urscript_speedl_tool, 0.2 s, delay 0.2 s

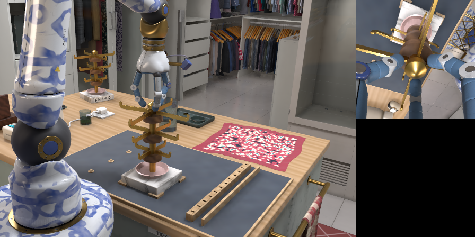R -60 313 1003, -1 100 1, -67 0 -74, 36, tips 0 -26 147, 22 13 147, -23 13 147. Base. Camera 572, 1 34 94, 100 -3 0

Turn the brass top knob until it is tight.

speedl(in_tool([0.000, 0.000, 0.000, 0.00, 0.00, 0.00]), a=5)
rq_move(209)
set_thumb([0.000, 0.019, 0.000])
set_index([-0.015, -0.013, 0.000])
set_middle([0.018, -0.010, 0.000])
set_base([0.000, 0.000, 0.00])
